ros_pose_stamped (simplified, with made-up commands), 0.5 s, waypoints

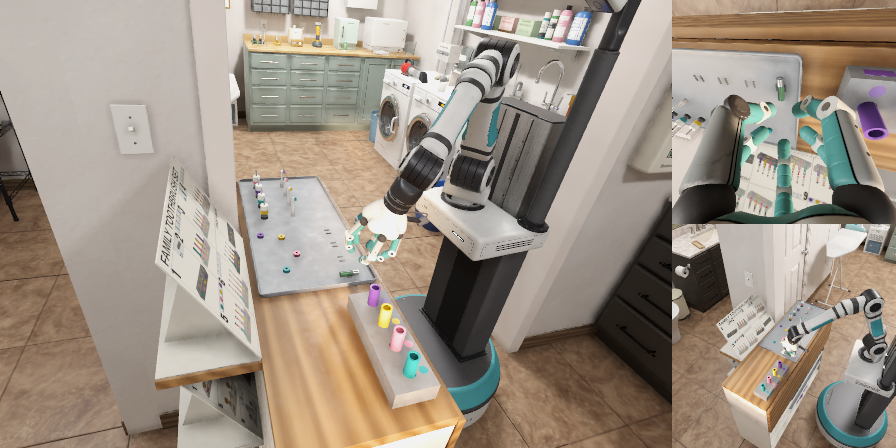R 530 214 113, 23 -29 -93, 85 52 5, 42, tips 0 -29 147, 28 -9 146, 17 23 147, -17 24 146, -27 -9 147. Base. Camera 902 851 632, -35 -77 -53, -93 37 9
pose: {position: {x: 0.5302, y: 0.2142, z: 0.1125}, orientation: {x: 0.484, y: 0.854, z: -0.068, w: 0.176}}
gripper: {position: 0.0421}
thumb: {thumb_x: 0.0000, thumb_y: -0.0287, thumb_z: 0.1467}
index: {index_x: 0.0276, index_y: -0.0087, index_z: 0.1463}
middle: {middle_x: 0.0174, middle_y: 0.0233, middle_z: 0.1467}
ring: {ring_x: -0.0171, ring_y: 0.0238, ring_z: 0.1463}
little: {little_x: -0.0272, little_y: -0.0088, little_z: 0.1466}
base: {forward: 0.0000, left: 0.0000, turn_left: 0.000}

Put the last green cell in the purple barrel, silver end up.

pose: {position: {x: 0.5290, y: 0.1815, z: 0.0872}, orientation: {x: 0.687, y: 0.726, z: -0.006, w: 0.041}}
thumb: {thumb_x: 0.0000, thumb_y: -0.0288, thumb_z: 0.1467}
index: {index_x: 0.0271, index_y: -0.0089, index_z: 0.1464}
middle: {middle_x: 0.0171, middle_y: 0.0236, middle_z: 0.1460}
ring: {ring_x: -0.0176, ring_y: 0.0243, ring_z: 0.1465}
little: {little_x: -0.0271, little_y: -0.0090, little_z: 0.1462}
base: {forward: -0.0002, left: -0.0002, turn_left: 0.000}
